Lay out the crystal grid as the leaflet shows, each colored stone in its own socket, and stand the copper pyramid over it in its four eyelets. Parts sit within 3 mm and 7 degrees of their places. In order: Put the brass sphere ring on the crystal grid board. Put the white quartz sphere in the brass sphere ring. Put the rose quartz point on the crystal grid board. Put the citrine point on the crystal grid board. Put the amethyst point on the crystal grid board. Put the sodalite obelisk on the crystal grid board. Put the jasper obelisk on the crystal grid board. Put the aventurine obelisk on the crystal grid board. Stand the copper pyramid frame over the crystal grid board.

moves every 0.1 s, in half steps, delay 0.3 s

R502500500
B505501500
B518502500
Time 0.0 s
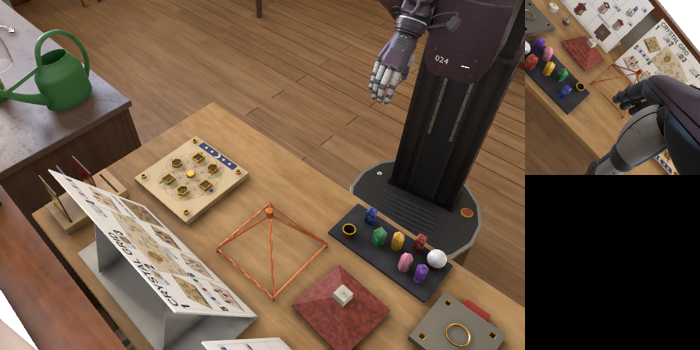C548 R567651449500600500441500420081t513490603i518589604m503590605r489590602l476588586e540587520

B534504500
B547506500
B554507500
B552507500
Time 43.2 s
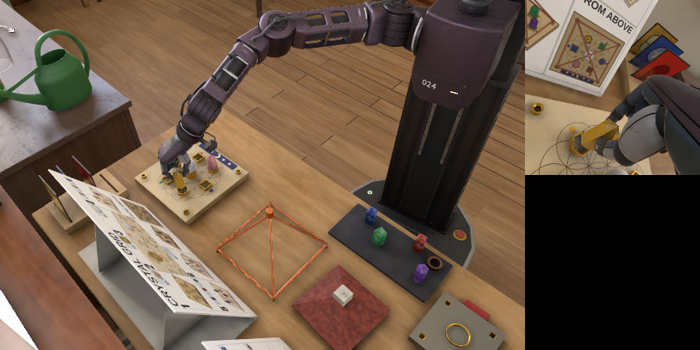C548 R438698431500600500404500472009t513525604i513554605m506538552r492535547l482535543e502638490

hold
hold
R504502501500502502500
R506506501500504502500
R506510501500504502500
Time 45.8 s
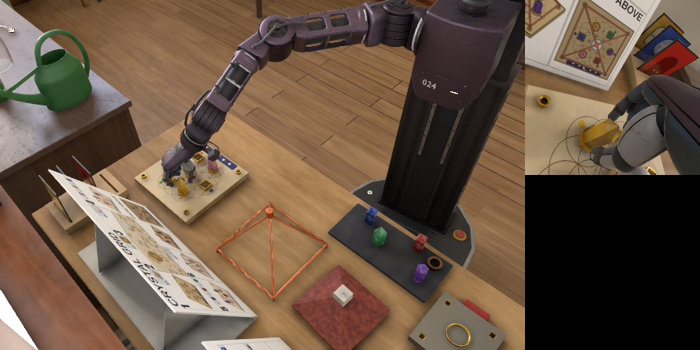C548 R439704431499600500403499474021t513516604i513563605m505536559r492534551l482533546e502641489

R521402493m500500501
R550416480500498500500
R581446464502492500500
R598474455502486500500
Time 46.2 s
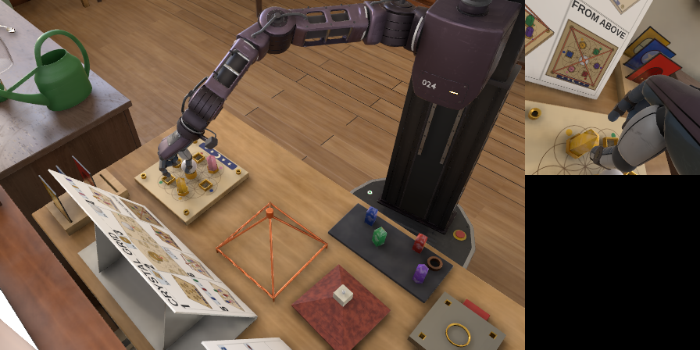C548 R439691431499600499403499474021t513516604i513563605m505536562r492534555l482533550e502637491

R607492450500478500500e503480507
R609502451500472500500e503484505
R611504449500466498500e503488496
R613504449500466498500e504490490
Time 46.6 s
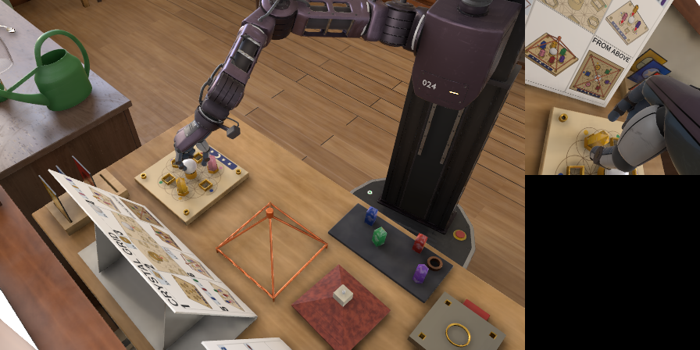C548 R454682424498600500405498468021t513516604i513563605m505536562r492534555l482533550e502629494

R613504449500466498500e505492483
R611504449500466498500e506494475
R611504449500464498500e507494469
R611504449500464498500e510492463
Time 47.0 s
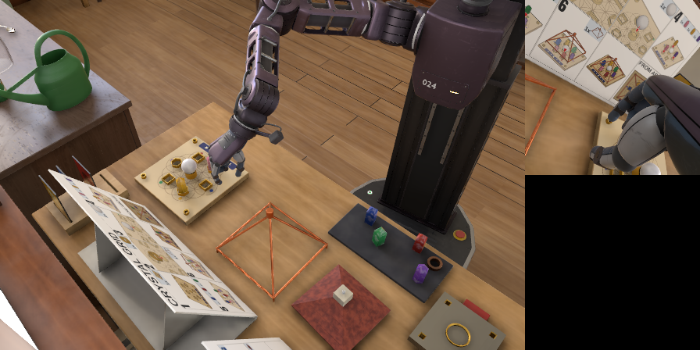C548 R472683415498600500413498451021t513516604i513563605m505536562r492534555l482533550e503626493

R611504449500466500500e513492457
R609504451500466500500e513498454
R609504451500466500500e516496452
R611502451500466498500e521494447
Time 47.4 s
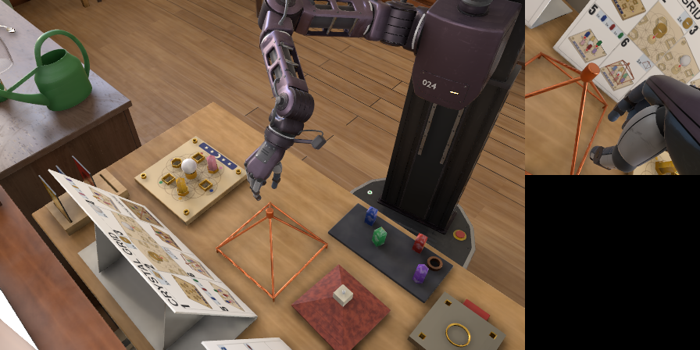C548 R496684404499600500429499430021t513516604i513563605m505536562r492534555l482533550e505624487

R611504451500466498500e523498445
R609504451500466500500e528500440
R609504449500466500500e532500436
R609502449500466500500e534502439
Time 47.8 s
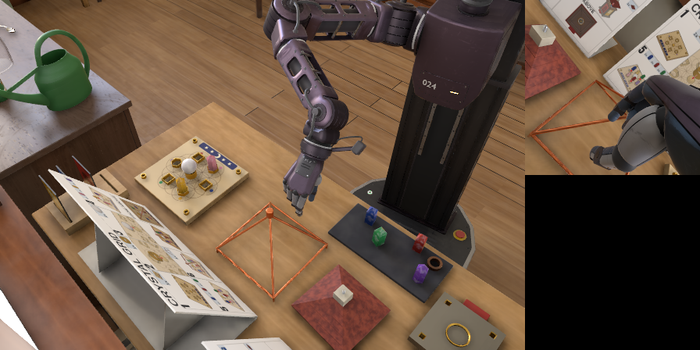C548 R517685394499600500446499416021t513516604i513563605m505536562r492534555l482533550e508623477

R611502449500466498500e538504437
R611504451498466498500e542506438
R611504451498466500500e546508439
R609504451498468500500e552508437
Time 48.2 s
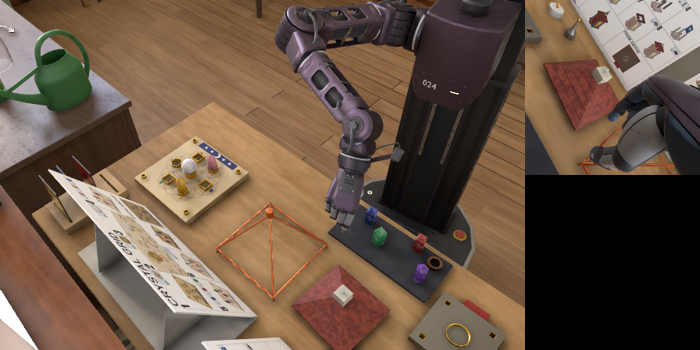C548 R538686384499600500467500406021t513516604i513563605m505536562r492534555l482533550e514623465

R609506451500472500500
R609508451500480500500
R591524460500488500500
R559544475
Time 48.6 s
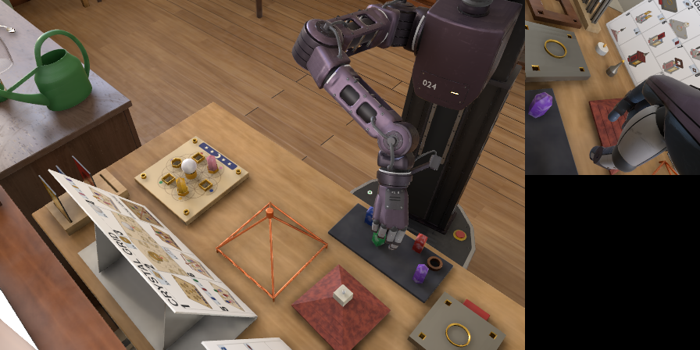C548 R559687374500600500489500401021t513516604i513563605m505536562r492534555l482533550e523624453

R526552490498498500500
R509546497e507522491
R502528500e503512496
R502512500
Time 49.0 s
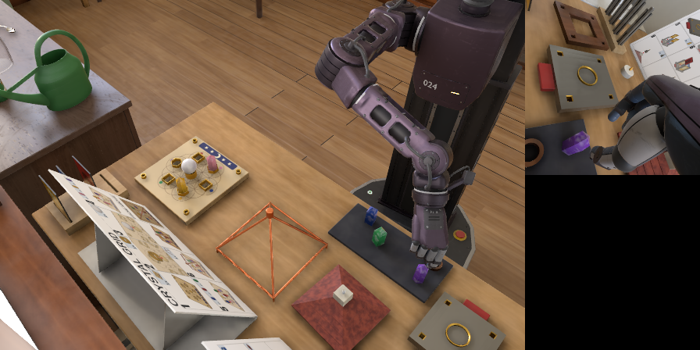C548 R574693367500600500496500400021t513516604i513563605m505536562r492534555l482533550e534629442

hold
hold
hold
R500508502
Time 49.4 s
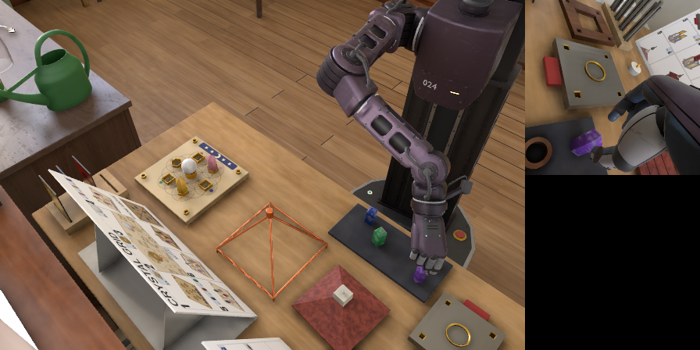C548 R575698366500600500497500400021t513516604i513563605m505536562r492534555l482533550e535632440

R499520504
R500532502
R500536502
R502530500
R502522500
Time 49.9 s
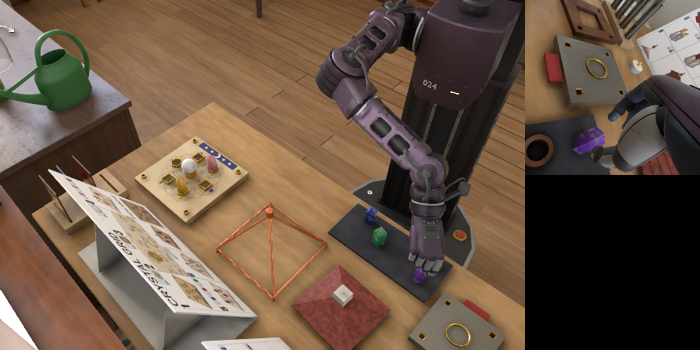C548 R574699367500600500497500400021t513516604i513563605m505536562r492534555l482533550e535634440

hold
hold
hold
Rt500505500i500495500
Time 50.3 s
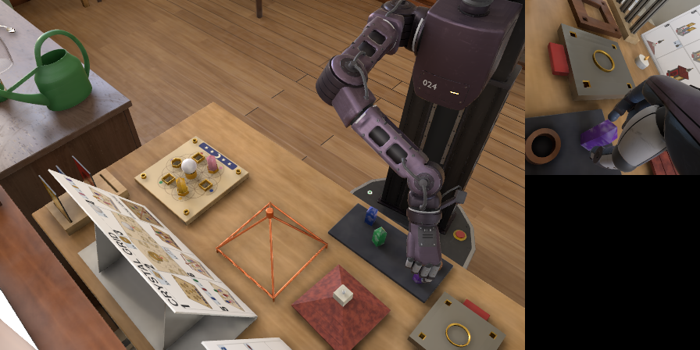C548 R574706367500600500496500400021t513516604i513563605m505536562r492534555l482533550e535638440

hold
Ri500494500
Rt500504500i500494500
Ri500494500
Rt499504500i500494500
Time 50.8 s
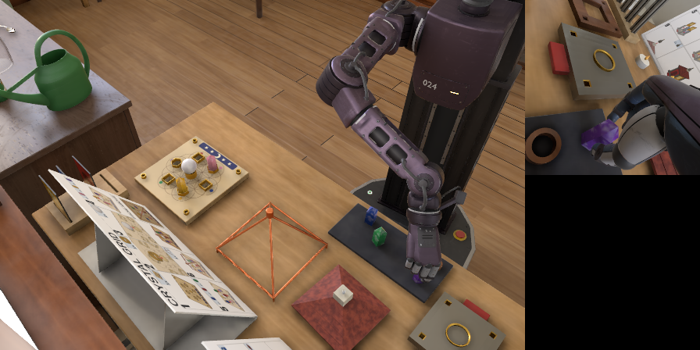C548 R574706367500600500497500400015t513520604i513559606m505536562r492534555l482533550e535638440

Rt499501500i500498500
Rt500505499i501494498
Rt501511497i502488496m500500498r500500498l500500498
Rt502515495i503484494m500500497
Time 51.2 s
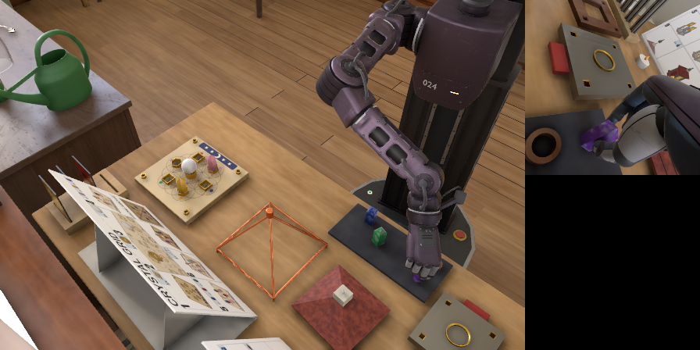C548 R574706367500600500497500400011t513522605i513554606m505536562r492534555l482533550e535638440

R502496502i502486495r500500497
R499480504t501515496i502485495m500500497l501500498
R493460507m500500497r500500498
R468442521500502500500r500500498l501500498e472454526
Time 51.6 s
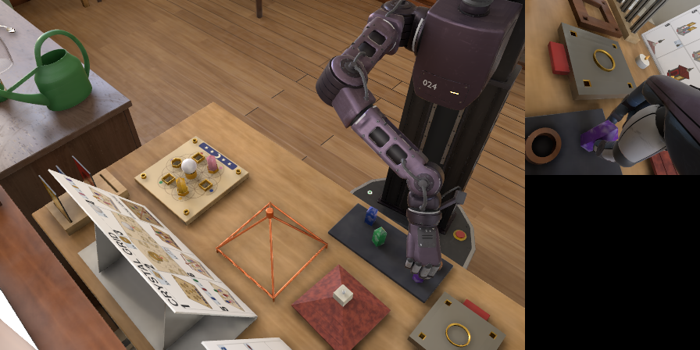C548 R574706367500600500497500400009t513523604i513553605m505537560r492534553l482533548e535638440

R441436537500506500500e452448545
R415446553500514500500t502515496m500500497r500500498l500500498e435454565
R403464562502520498500e432468572
R396478567502526500500r499500498l500500498e435478575
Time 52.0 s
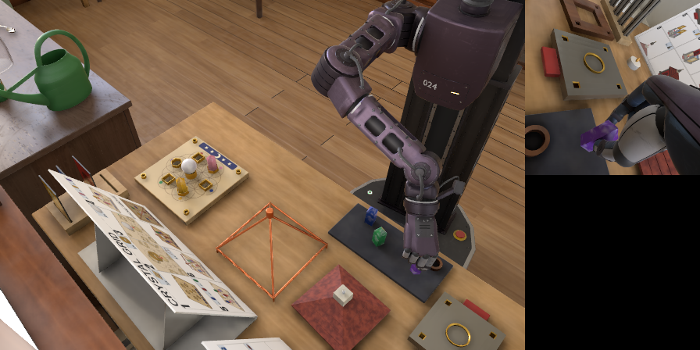C548 R570698369500600500496500400009t513523604i513553605m505537557r492534551l483533546e533634442

R396484567502528500500m500500498e441482578
R396488567500530500500e444488582
R396490567500530500500e451492581
R396494567502530500500m500501499r500501499l500501499e457496580
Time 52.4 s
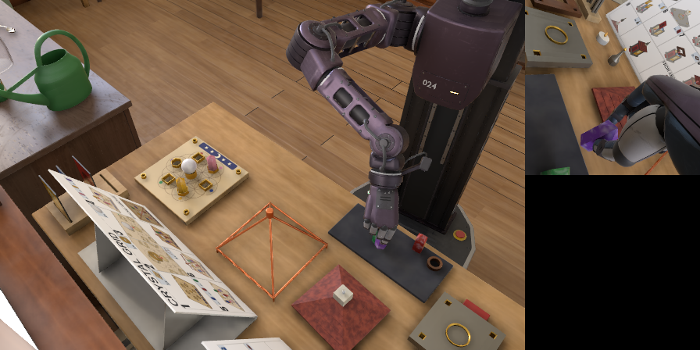C548 R551691381500600500482500402009t513523604i513553605m505537555r492534549l482533544e520627455

R397494565502530500500e463498579
R397494565502530500500e467502580
R399494565502530500500e471504580
R399494565500530502500e478504577
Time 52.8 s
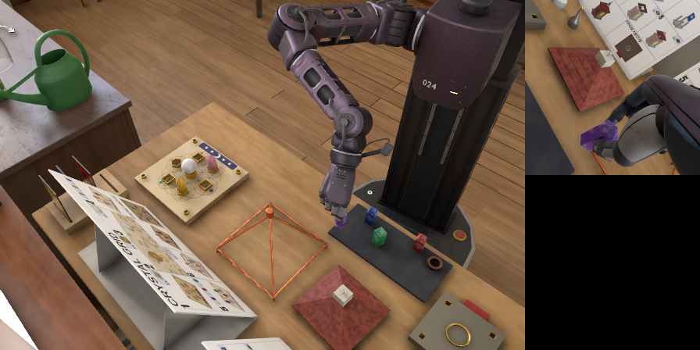C548 R531690394500600500463500407009t513523604i513553605m505537553r492534548l482534543e510625471

R396496567500532502500e482506576
R396496567500532500500r500501499l500501500e487506571
R396494567502530500500
R397494565502530500500
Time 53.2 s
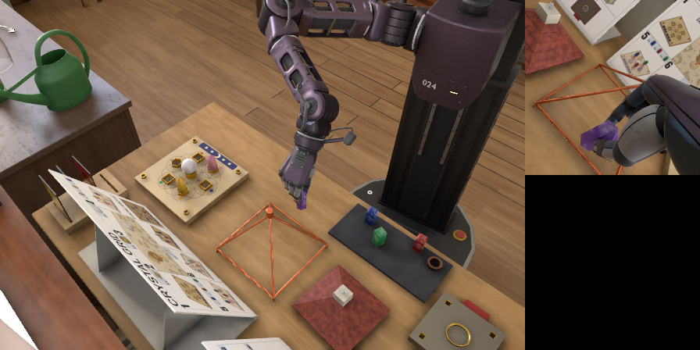C548 R510689407500600499445500417009t513523604i513553605m505538553r492534548l482534543e504626487

R399494565502530502500
R399496565500530502500
R397496565500530502500e499512546
R397494565500530500500e500506536
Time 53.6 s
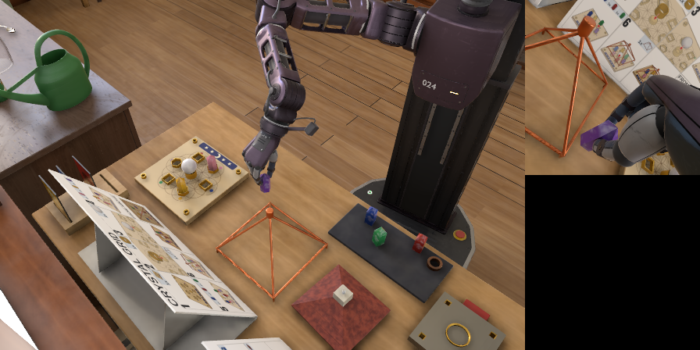C548 R492688418501600500430501428009t513523604i513553605m505538553r492535547l482535543e502627501

R399494565500530500500e502502529
R397494565502532500500e501508520
R396494567502532502500e500510514
R397494565500528502500e499510508
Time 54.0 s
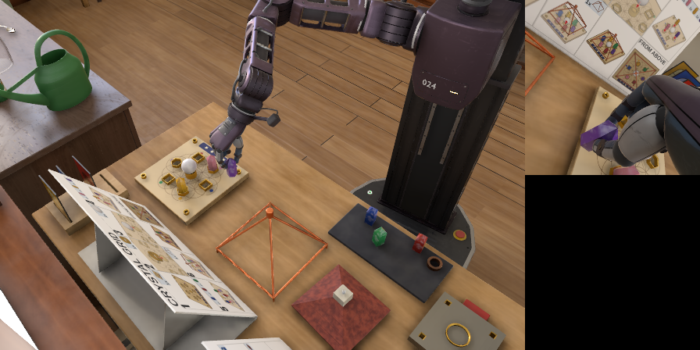C548 R469688433501600500416501446009t513523604i513553605m505538553r492535547l482535543e502630510

R397498565500526502500e498510500
R399502565500520502500e497510491
R405510560502514502500
R433534542
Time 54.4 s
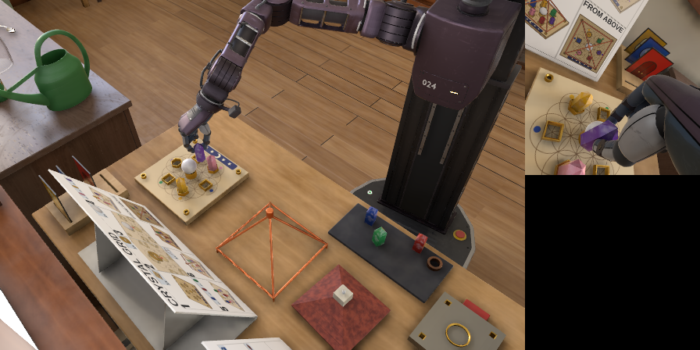C548 R448687446501600500407501464009t513523604i513553605m505538553r492535547l482535543e502631514

R464556521500504502500
R491558505
R500542500
R504520499
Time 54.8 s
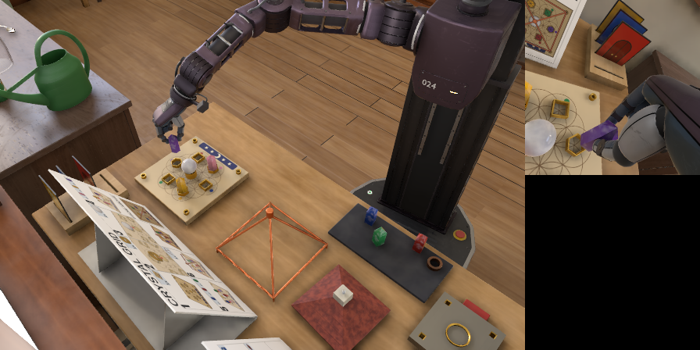C548 R432691456501600500404501472009t513523604i513553605m505538553r492535547l482535543e501634511

hold
hold
R502498500
hold
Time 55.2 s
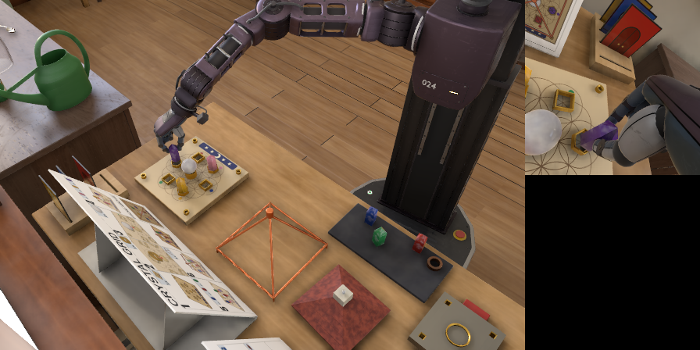C548 R431699456500600500404500473009t513523604i513553605m505538553r492535547l482535543e501638509

hold
R502500498502498500500
R502504498502496500500
R503508496502496500500
R502510498
R502510498
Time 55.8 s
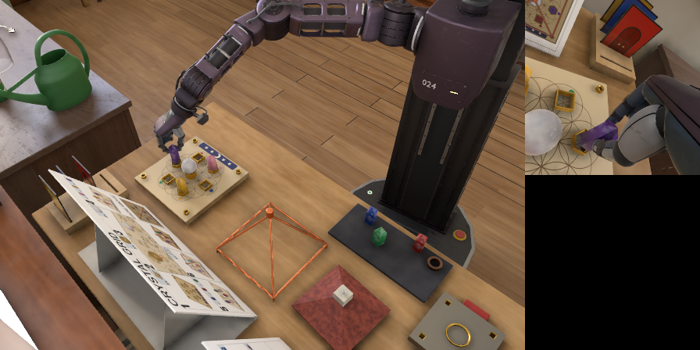C548 R431699456500600500404500472009t513523604i513553605m505538553r492535547l482535543e501638509

R504510501
R504510501
R504510501
R502508500
